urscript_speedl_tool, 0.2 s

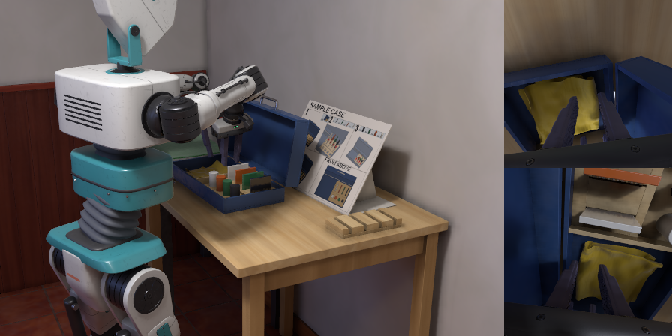R -73 668 2164, -7 95 32, -87 10 -49, 36. L -126 669 2258, 23 95 -22, 87 -10 49, 35. Base. Camera 744, 0 31 95, 100 0 0

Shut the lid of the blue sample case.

speedl(in_tool([-0.033, 0.017, -0.131, -0.01, 0.02, 0.00]), a=5) # right
rq_move(184) # right
speedl(in_tool([-0.035, -0.017, -0.131, 0.01, 0.06, 0.01]), a=5) # left
rq_move(184) # left
set_base([0.000, 0.000, 0.00])
